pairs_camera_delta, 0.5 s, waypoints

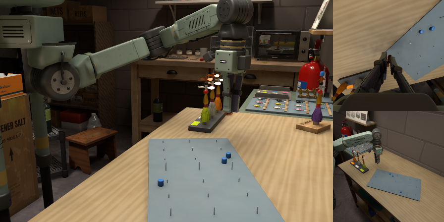R 168 -14 879, -1 97 25, -66 18 -73, 7. Base. Camera 310, 0 -97 -25

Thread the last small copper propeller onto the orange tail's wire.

position x=+41 y=-86 z=+85 rotation rx=+0.2 ry=-16.3 rz=-4.3 grip=-7
